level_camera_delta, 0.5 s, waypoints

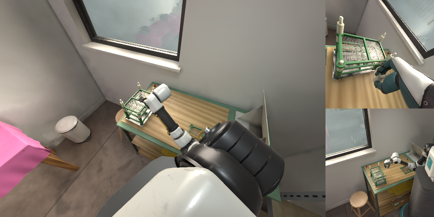R -51 556 475, 0 100 1, -33 -1 94, 11, tips 15 33 124, 24 59 125, 7 60 125, -10 43 56, -22 42 51. Base. Head -40 52. Camera 754, 0 78 62, 100 0 0

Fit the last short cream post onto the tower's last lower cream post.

R413476459499453500489t501516495i498493497m499491496r500500500l501500500 B500500500
